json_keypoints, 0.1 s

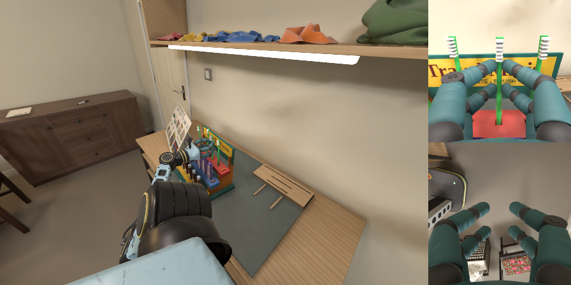R 364 -526 361, 1 -2 -100, 28 -96 2, 24, tips 19 -20 131, 19 20 131, -19 20 131, -19 -20 131. L 278 668 263, 97 24 3, 25 -97 -3, 3, tips 19 9 130, 19 -10 131, -19 -10 130, -19 9 130. Base. Head 70 34. Camera 81 83 693, 28 78 -56, 94 -34 0
{"right": {"points": [362.4, -524.5, 481.4, 357.9, -505.3, 361.0, 370.0, -547.5, 361.8], "thumb": [18.7, -20.0, 130.7], "index": [18.6, 20.1, 131.2], "middle": [-18.6, 19.9, 130.9], "ring": [-18.6, -20.3, 130.6]}, "left": {"points": [161.5, 638.7, 259.8, 280.7, 656.8, 262.8, 275.0, 679.4, 263.5], "thumb": [18.8, 9.3, 130.2], "index": [18.6, -10.2, 130.6], "middle": [-18.6, -10.3, 130.4], "ring": [-18.6, 9.3, 130.2]}, "base": [0.0, 0.0, 0.000], "head": [1.225, 0.595]}

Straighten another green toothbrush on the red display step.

{"right": {"points": [362.3, -524.7, 481.3, 357.7, -505.5, 360.9, 369.8, -547.9, 361.8], "index": [18.6, 20.2, 131.1], "ring": [-18.6, -20.9, 130.6]}, "left": {"points": [163.4, 642.2, 263.7, 282.3, 661.7, 263.7, 277.3, 681.5, 263.9], "thumb": [18.8, -1.9, 124.7], "index": [18.6, 8.3, 121.3], "middle": [-18.6, 7.9, 121.9], "ring": [-18.6, -7.6, 122.1]}}
